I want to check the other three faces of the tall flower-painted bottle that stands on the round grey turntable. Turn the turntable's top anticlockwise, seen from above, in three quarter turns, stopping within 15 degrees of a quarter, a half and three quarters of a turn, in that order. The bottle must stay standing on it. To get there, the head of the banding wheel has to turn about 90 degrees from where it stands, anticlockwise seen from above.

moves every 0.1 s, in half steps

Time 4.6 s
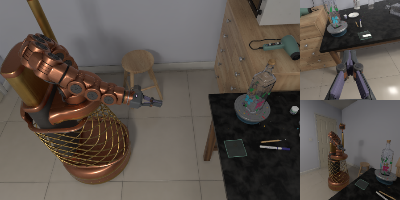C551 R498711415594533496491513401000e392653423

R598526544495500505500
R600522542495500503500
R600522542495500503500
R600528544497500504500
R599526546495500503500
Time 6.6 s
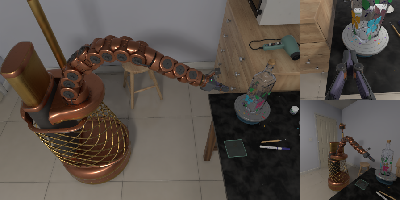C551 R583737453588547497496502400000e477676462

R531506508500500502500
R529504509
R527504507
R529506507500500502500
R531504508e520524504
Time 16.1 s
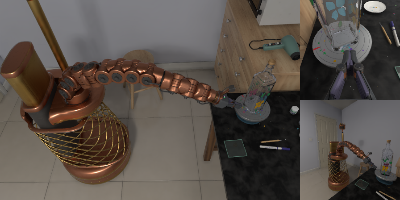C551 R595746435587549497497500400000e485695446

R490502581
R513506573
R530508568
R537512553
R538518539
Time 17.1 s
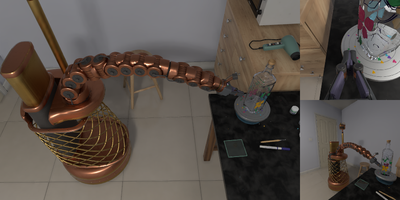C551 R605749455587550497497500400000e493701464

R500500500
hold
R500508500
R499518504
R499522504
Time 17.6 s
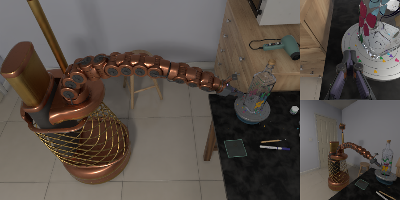C551 R605751455587550497497500400000e493702464

R500516502
R495508495
R488506490
R481506480
R476506473
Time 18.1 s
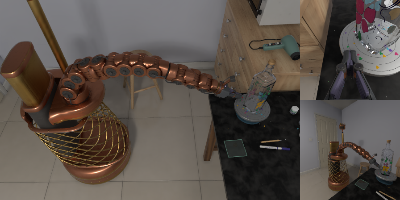C551 R603752454587549497497500400000e492700463

R472506463
R471506456
R478506451
R485506449
R491506448
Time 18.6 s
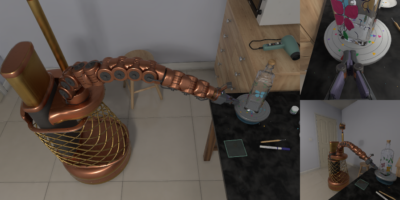C551 R596752442587549497496500400000e487698453

R497506447e500506464
R505506450
R513506451
R516506454
R519506461
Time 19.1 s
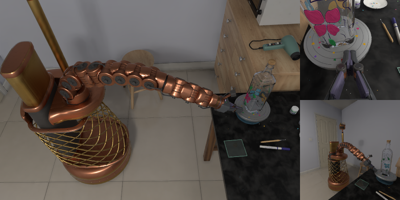C551 R598752430587549497497500400000e488701444

R518506469
R514506476
R508506487
hold
hold
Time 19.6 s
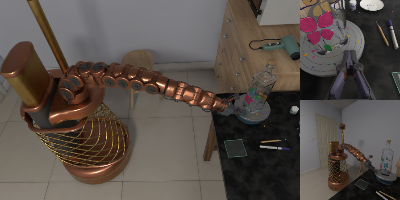C551 R601752425587549497497500400000e490706442

R498496500
R500488500
R500478500
R496474497500500500532
R485466495
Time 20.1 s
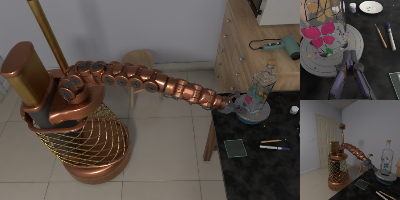C551 R601748425587549497497500400001e490703443

R469458492500500500540
R450446487500500500540
R432442482500500502540
R422444482500500502540
R420450482500500502540
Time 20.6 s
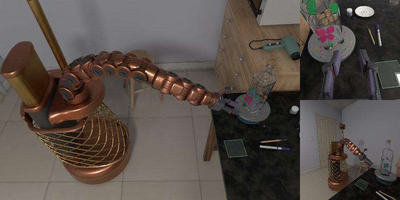C551 R585735421587549496496500400043e479683440

R424458482502500502540
R434464484502498502540
R451474489499498504540
R467480492
R483492495500500502500
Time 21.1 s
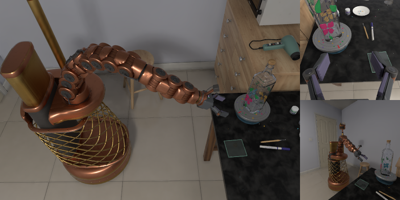C551 R572728418587549497497500400087e466671437

hold
R500500500
hold
hold
hold
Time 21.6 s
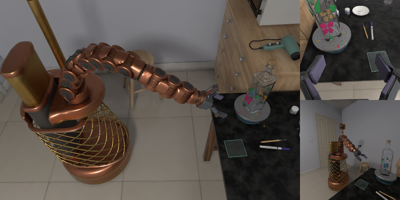C551 R572728418587549497497500400096e466670437

hold
hold
hold
hold
hold
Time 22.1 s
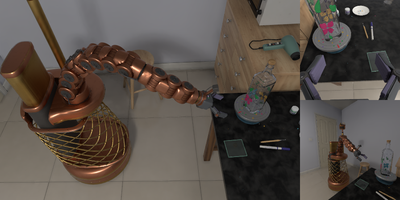C551 R572728418587550497497500400096e466670437

done
